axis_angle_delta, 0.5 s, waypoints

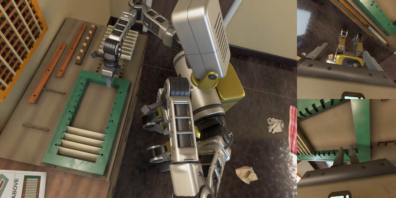R 388 -179 100, 12 25 -96, -38 -88 -28, 18. L 216 103 285, 0 0 -100, 0 -100 0, 110. Base. Camera 403 340 950, -20 -42 -89, -97 20 12

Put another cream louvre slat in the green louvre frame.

right position: -8.0 -18.5 0.8; rotation: -0.91 0.41 0.01 17.6
left position: 0.0 0.0 0.0
base: 0.0 0.0 0.0
